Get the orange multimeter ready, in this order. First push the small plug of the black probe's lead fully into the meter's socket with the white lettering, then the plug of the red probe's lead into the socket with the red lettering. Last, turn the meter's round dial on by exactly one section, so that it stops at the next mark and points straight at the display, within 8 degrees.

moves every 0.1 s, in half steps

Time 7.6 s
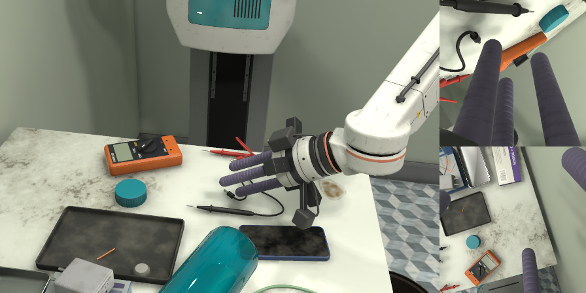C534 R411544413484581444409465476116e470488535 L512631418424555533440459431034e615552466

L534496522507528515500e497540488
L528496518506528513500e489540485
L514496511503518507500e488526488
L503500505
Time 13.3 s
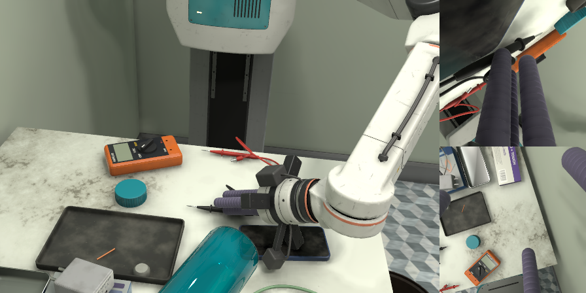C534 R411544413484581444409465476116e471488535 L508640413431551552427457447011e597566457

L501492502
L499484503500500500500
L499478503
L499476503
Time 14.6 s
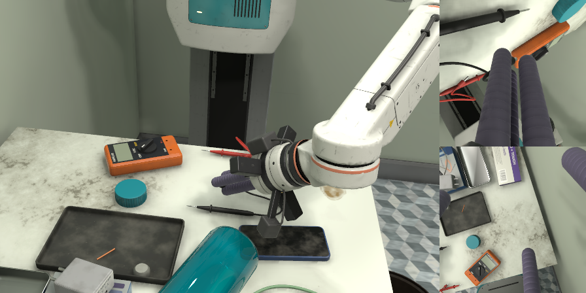C534 R411544413484581444409465476116e471488535 L506630416441565548420458458011e598552459

L478482534473512479500
L477488537473514479500
L477492537473514479500
L477496537471512480500
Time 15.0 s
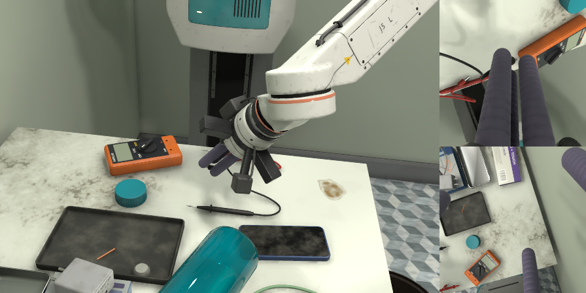C534 R411545413484581444409465476116e471488535 L501628423457582538410464474011e593537463

L475496538471512480500
L475498538473512479500
L475500538473512479500
L477502537473512479500
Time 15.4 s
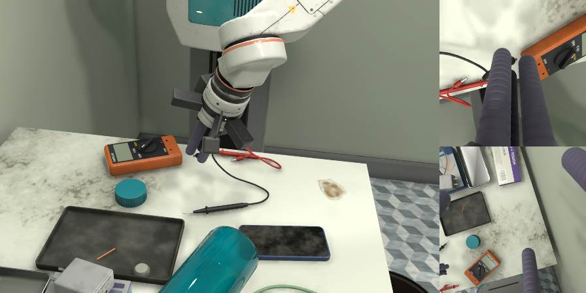C534 R411544413484581444409465476116e471488534 L496628431473594522404475489011e583523469

L477500537473512479500
L475502538473514479500e431454536
L475504536473514479500
L476504535473512479500
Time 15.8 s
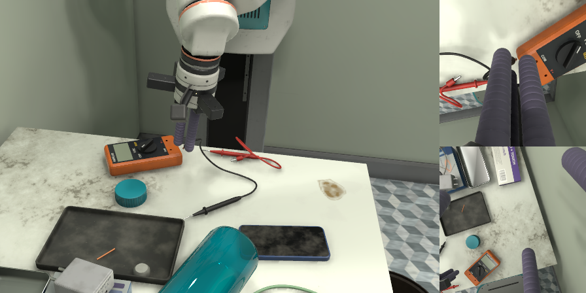C534 R411545413484581444409465476116e471488534 L490629439490599504401489503011e568512478

L476502535474512481500
L477504532474512481500
L480504529471512480500
L486504522471512480500
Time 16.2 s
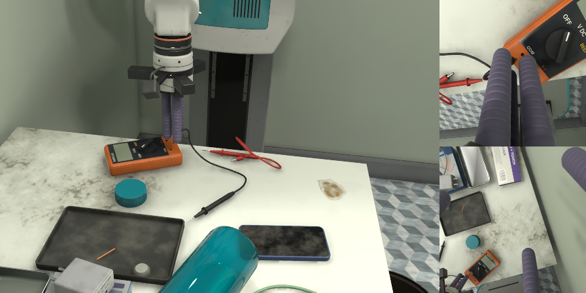C534 R411545413484581444409465476116e470488534 L485630446504599484401506513011e548503493

L490502518475512483500e433492551
L495500509486508489500e467500519
Le490502502
L504498500500500500500
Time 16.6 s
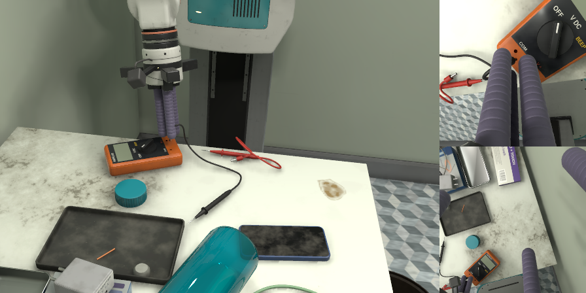C534 R410545413484581444409466476116e470488534 L484631448512595472403517517011e539502500

hold
L501498502
hold
Le509506485
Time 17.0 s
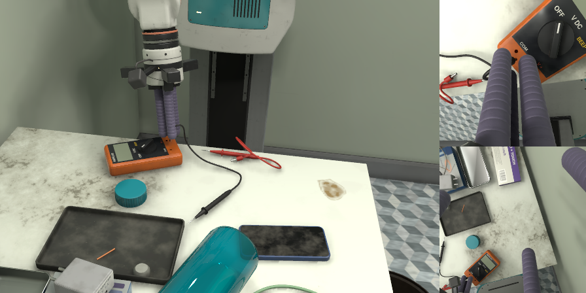C534 R410545413484581444409466476116e470488534 L484631448511595472403517517011e539502500

Le522510470
Le529512462
Le528516461
Le530518460
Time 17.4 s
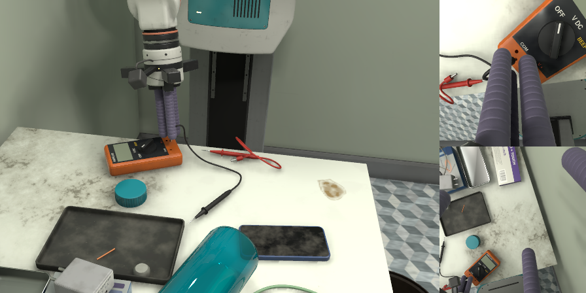C534 R410545413484581444409466476116e470488534 L484631448511595472403517517011e544504493

L501500502498500501500e525520462
L501506502496500500500e511516475
L501512502495500498500e494512487
L501514502e490510492
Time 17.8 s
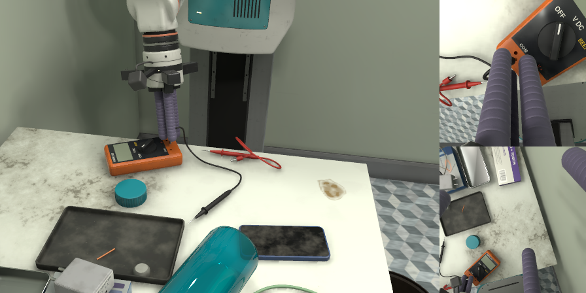C534 R411545413484581444409466476116e470488534 L484633448512595470403518517011e547507488

L502510499e492508493
L504506498e497506495
L504504498e499506494
L502502499e500506496
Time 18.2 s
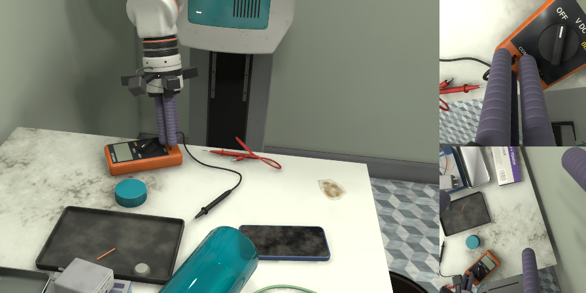C534 R410545413484581444409466476116e470488534 L484635447512594469403518517011e546508488

L502500499e500504496
L502500499e500504496
L504502498e499504494
Le499504494
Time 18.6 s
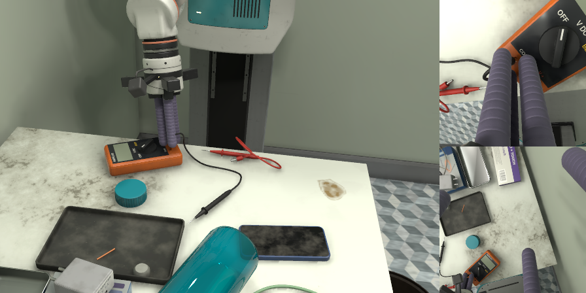C534 R410545413484581444409466476116e470488534 L484635447512594469403518517011e546508487

hold
L502502499
hold
hold
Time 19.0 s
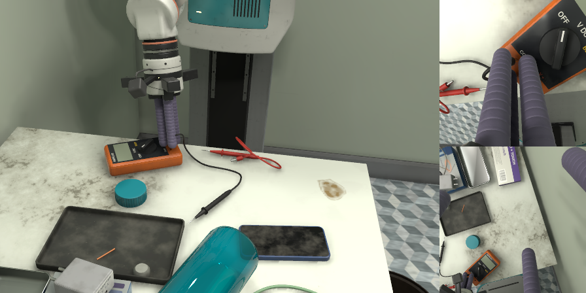C534 R410545413484581444409466476116e470488534 L484635446512594469403518517011e546508487

hold
hold
L502500499
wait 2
L502500499498500501500
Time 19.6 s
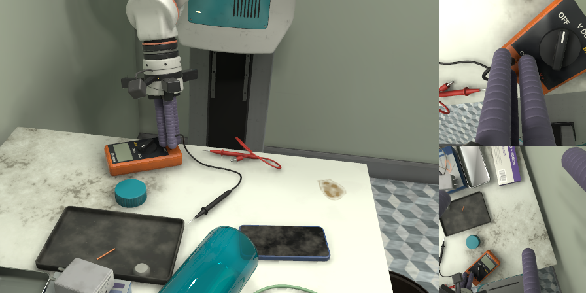C534 R410545413484581444409466476116e470488534 L484635446512594470403518517011e546508487

hold
hold
L500500500
L499500498
hold
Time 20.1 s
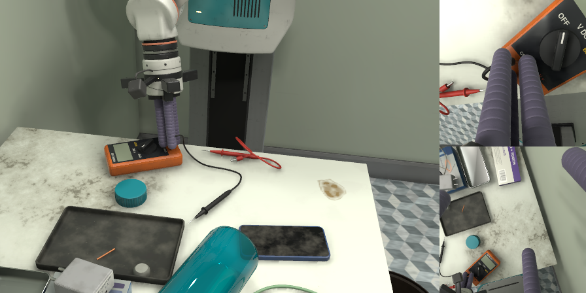C534 R411545413484581444409465476116e470488534 L484635446512594469403518516011e545508487

hold
hold
L501498502496500500500
L502498504492500497500
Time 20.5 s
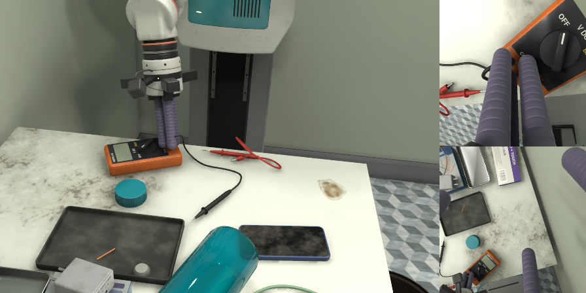C534 R411545413484581444409465476116e470488534 L484635446513594467403519516011e545508488

L503500505489500496500
L503500505489500496500
L503500505492500497500
L502500504
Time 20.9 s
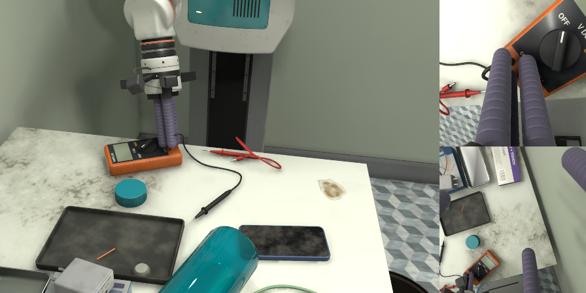C534 R410545413484581444409466476116e470488534 L484635446515590460404523515011e539506493

hold
L502500504500500500500
hold
hold
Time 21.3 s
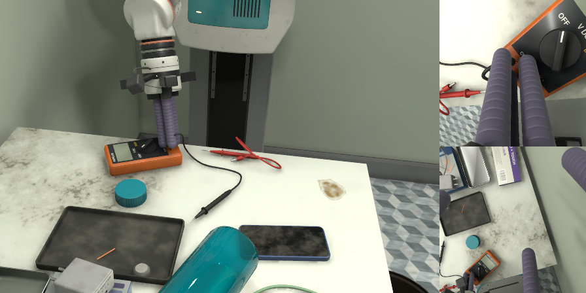C534 R410545413484581444409466476116e470488534 L484635446515590460404523515011e538506494

hold
L501498502500500500510
L501498502500500500503
hold
hold
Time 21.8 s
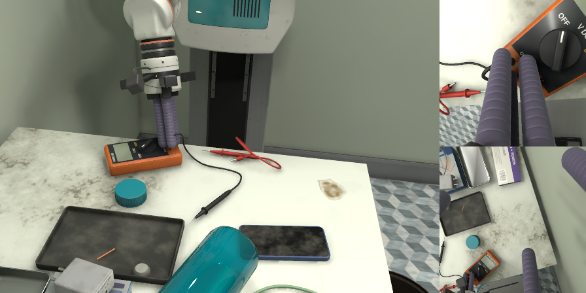C534 R410545413484581444409466476116e470488534 L484635446516590460404523515011e538506494

L502498504503500501500
L502498504511500504500
L502498504519500509500e554518449
L501498502525500511500
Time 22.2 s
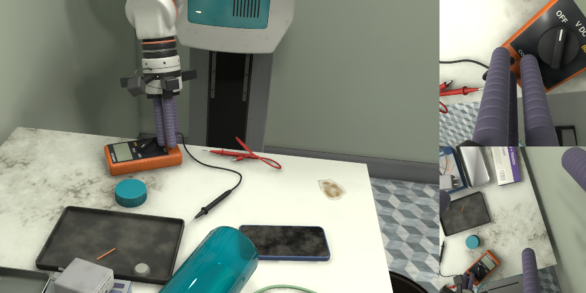C534 R410545413484581444409466476116e470488534 L484635447512594469403517517014e544508489

L503498501527500510500
L502498504526500508500
L500496504526500508500
L500496504524500509500
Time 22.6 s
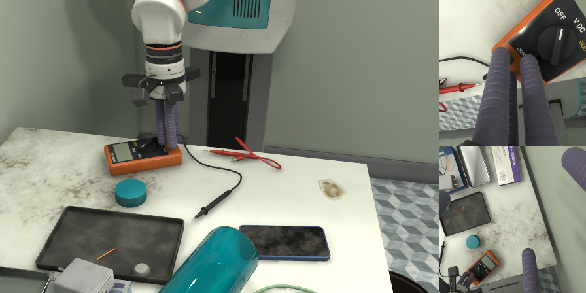C534 R410545413484581444409466476116e470488534 L484635447505599489402508519014e556513478

L501498502524500509500
L503498501516500506500
hold
hold
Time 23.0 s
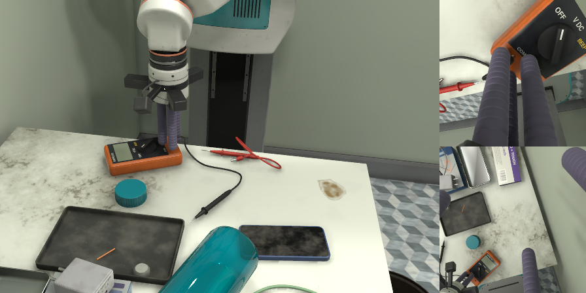C534 R411545413484581444409465476116e470488534 L484635447502600498402502520014e562518473

L500498504500500500486
hold
hold
hold
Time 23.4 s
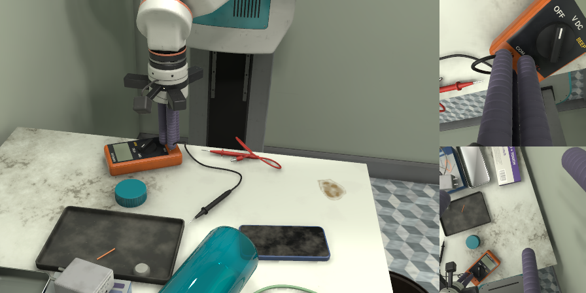C534 R411545413484581444409465476116e470488534 L484635447502600498402502520008e562518473

hold
hold
hold
hold
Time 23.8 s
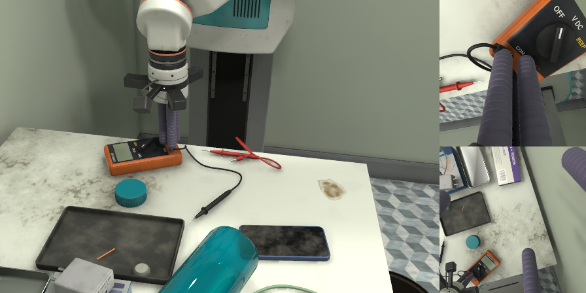C534 R411545413484581444409465476116e470488534 L484635447502600498402502520008e562518473

hold
hold
hold
hold
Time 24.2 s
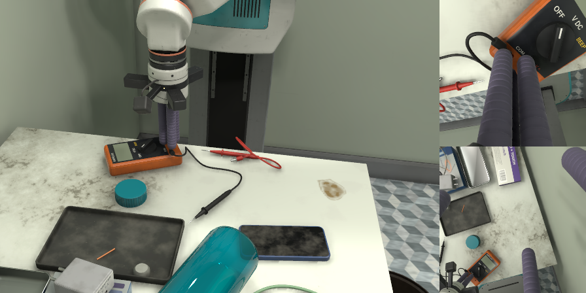C534 R411545413484581444409465476116e470488534 L484635447502600498402502520008e562518473

hold
hold
hold
hold
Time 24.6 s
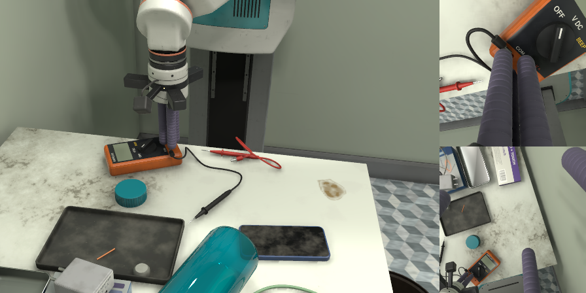C534 R411545413484581444409466476116e470488534 L484635447502600498402502520008e562518473

hold
hold
hold
hold
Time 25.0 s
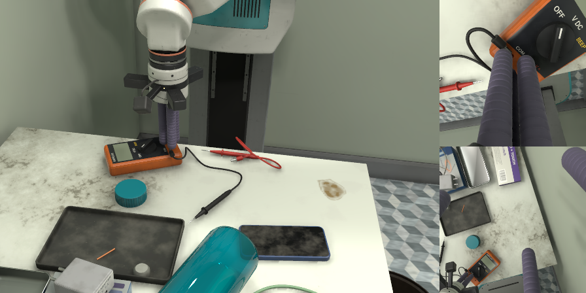C534 R411545413484581444409465476116e470488534 L484635447502600498402502520008e562518473

hold
hold
hold
hold
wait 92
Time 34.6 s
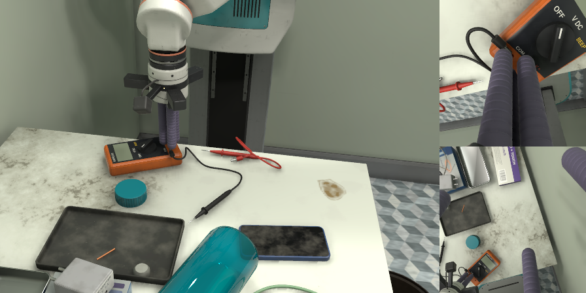C534 R411545413484581444409465476116e470488534 L484635447502600498402502520008e562518473

L501490502
L501482502e510504498
L502478504513500505500e527518483
L501478506527500510500e540536468
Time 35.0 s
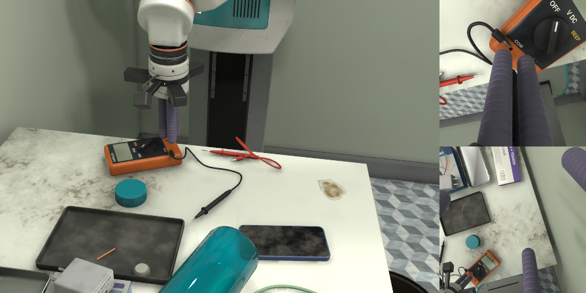C534 R410544413484581444409465476116e470488534 L483631448500600504402499520008e564519472

L501478502532498512500e543546465
L504480498532500512505
L505484496532500512500
L506488493534500511510
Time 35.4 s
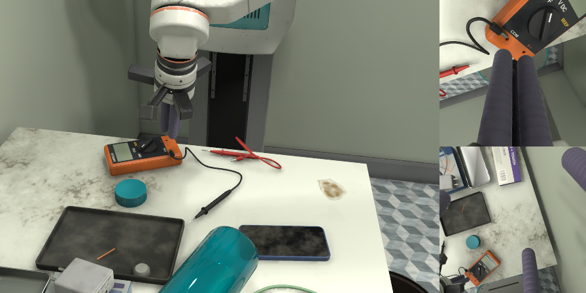C534 R411545413484581444409465476116e470488534 L484628447491595528403486517014e573528466

L507492490534500511500
L506496489532498512500
L506498489532498512500
L506498489532500512505e505566473
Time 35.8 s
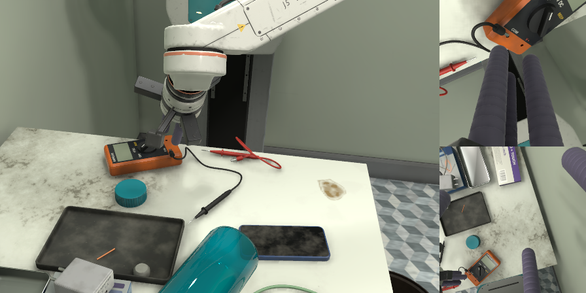C534 R411545413484581444409465476116e470488535 L485627444483584551404473512023e576540460

L506500489532500512500
L507502490532500512506
L507500490532500512500
L505500491532498512506
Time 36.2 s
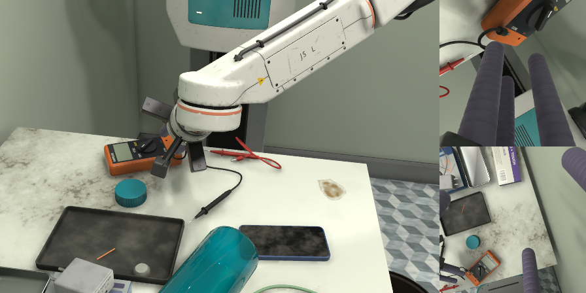C534 R411545413484581444409465476116e471488535 L486627441476568570407463503034e576553455

L504500494531498510500
L505498496529500511500
L502498499519500507500
hold
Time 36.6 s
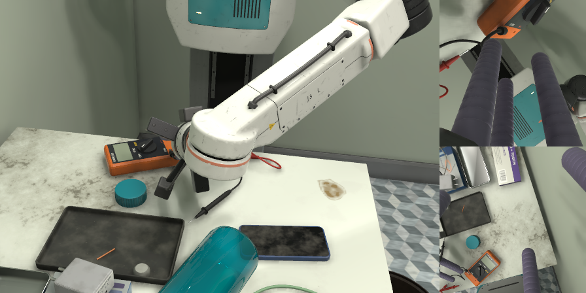C534 R411545413484581444409465476116e471488535 L487627440471553580410457496035e574563453

hold
hold
L494506507497502499482
L490516511495504498500
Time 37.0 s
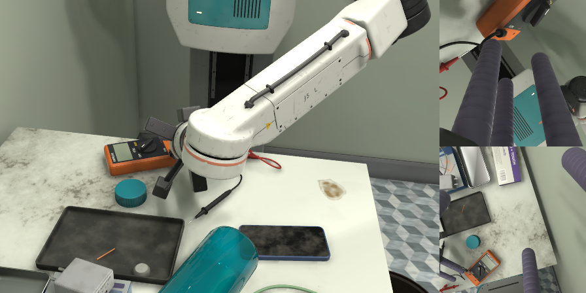C534 R411544413484581444409465476116e471488535 L486628441473554580409458498035e573563453

L490520516495506498500
L491520515495506498500
L494520511
L499516507
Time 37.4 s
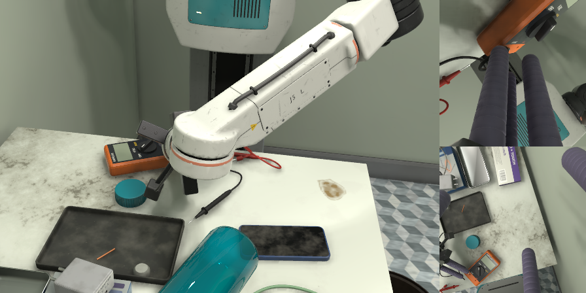C534 R411545413484581444409465476116e471488535 L484633443476557579409459501017e570564453

L502512504
L502508504e502514499
L500504504
hold
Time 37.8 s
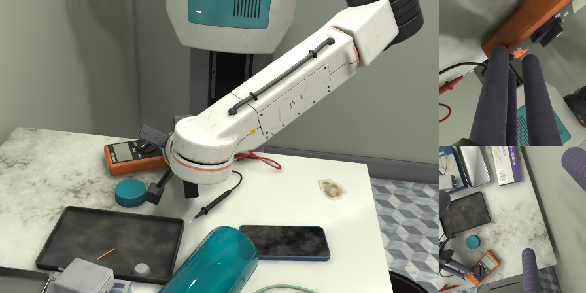C534 R411545413484581444409465476116e471488535 L484635443476557579409459501017e571565453

L501500502
hold
hold
L501496502
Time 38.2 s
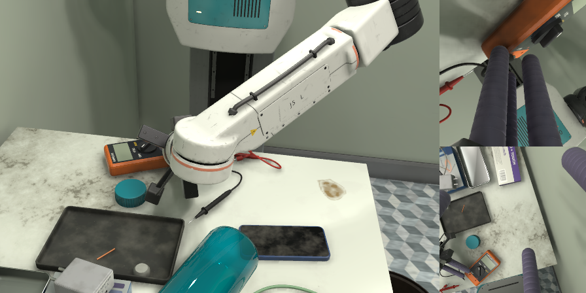C534 R411545413484581444409465476116e471488535 L484635443476557579409459501017e571565453

L502496499
L502498499
L501502502
L501500502
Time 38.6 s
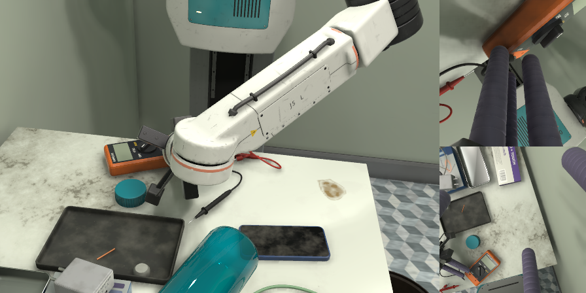C534 R411545413484581444409465476116e471488535 L484635443476557579409459501017e571566453

hold
hold
hold
L501500502500500500482
hold
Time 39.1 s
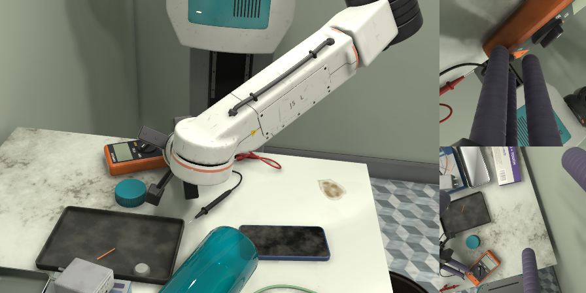C534 R411545413484581444409465476116e471488535 L484635443476557579409459501017e570566453

hold
hold
hold
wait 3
L501496502
